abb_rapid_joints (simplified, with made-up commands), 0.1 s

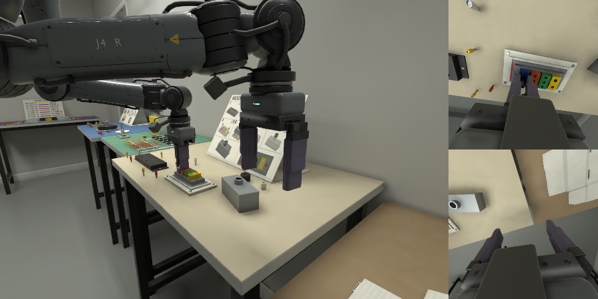R joints -21 -8 24 123 6 -101 -23, 268 -369 155, 0 0 -100, -14 -99 0, 94. L joints -5 5 -34 94 -21 -87 55, 317 35 57, 1 0 -100, 1 -100 0, 14. Torso joints 670. Base. Camera 2 -600 280, 59 77 -25, 79 -61 -2
T_ROB_R: MoveAbsJ [-21.1,-8.5,23.9,123.1,5.8,-100.6,-22.9], v10, fine, tool0;
T_ROB_R: g_MoveTo 94.0;
T_ROB_L: MoveAbsJ [-4.6,4.8,-34.3,94.1,-20.5,-87.1,55.5], v10, fine, tool0;
T_ROB_L: g_MoveTo 13.7;
Set_torso [670.4];
Set_base [0.0,0.0,0.0];

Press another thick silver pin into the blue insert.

T_ROB_L: MoveAbsJ [-5.2,4.3,-33.4,96.0,-20.9,-89.0,54.9], v80, fine, tool0;
T_ROB_L: g_MoveTo 21.7;
